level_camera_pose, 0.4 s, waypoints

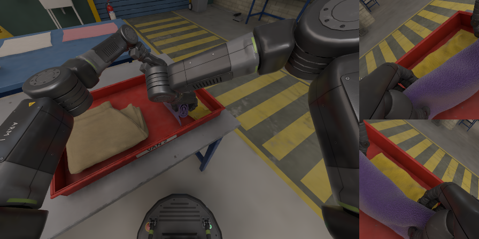R 3 393 356, -10 99 11, 75 0 66, 27, tips 15 26 124, 21 68 126, 4 68 125, -13 63 122, -28 65 109. L -88 396 518, 5 99 -15, -95 0 -32, 26, tips 15 -29 125, 21 -71 125, 4 -68 126, -12 -64 121, -27 -66 109. Base. Head 0 46. Camera 480, 0 80 59, 100 0 0
R501598339490599511575500566027t500500500i500500500m500500500r500500500l500500500 L478599379505599485405500468026t500500500i500500500m500500500r500500500l500500500 B500500500 E500500

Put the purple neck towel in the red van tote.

R498605338490599511575500566025t500501500i500499500m500501500 L475606378505599485405500468024t500499500i500501500
